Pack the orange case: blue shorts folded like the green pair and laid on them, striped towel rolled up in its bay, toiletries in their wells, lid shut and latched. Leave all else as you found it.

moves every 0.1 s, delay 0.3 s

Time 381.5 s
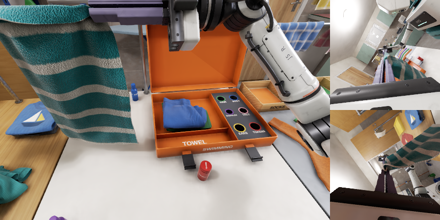C542 R470511325401499488507577437004e585560300 L427511320599499511508577436005e375557254 E495542

hold
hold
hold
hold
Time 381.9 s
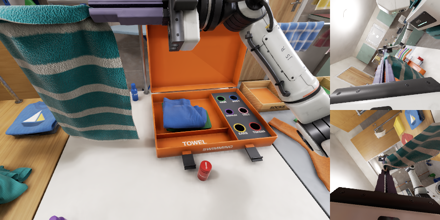C542 R470511325401499488507577437004e585560300 L427511320599499511508577436005e375557254 E495542

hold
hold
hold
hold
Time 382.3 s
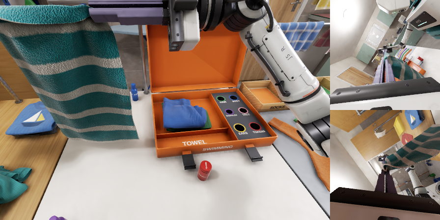C542 R470511325401499488507577437004e585560300 L427511320599499511508577436005e375557254 E495542

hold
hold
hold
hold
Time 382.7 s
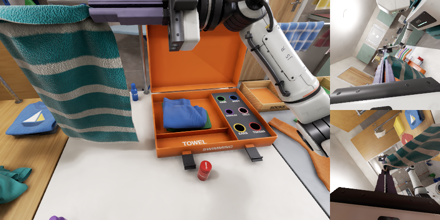C542 R470511325401499488507577437004e585560300 L427511320599499511508577436005e375557254 E495542

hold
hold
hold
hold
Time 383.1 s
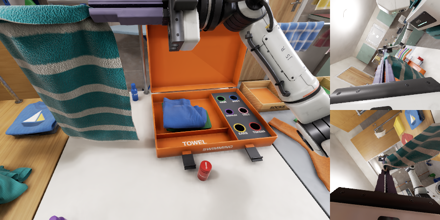C542 R470511325401499488507577437004e585560300 L427511320599499511508577436005e375557254 E495542

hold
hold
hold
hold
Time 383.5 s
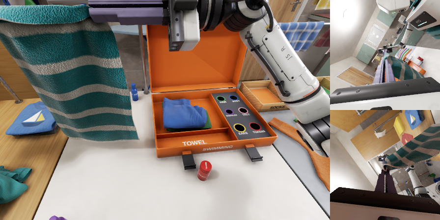C542 R470511325401499488507577437004e585560300 L427511320599499511508577436005e375557254 E495542

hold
R500501498508500501500 L500501499508500502500
R501502496515500501500 L499502497515500502500
R501502496517500502500 L499503496517500502500
R501502497517500502500 L500503496517500502500
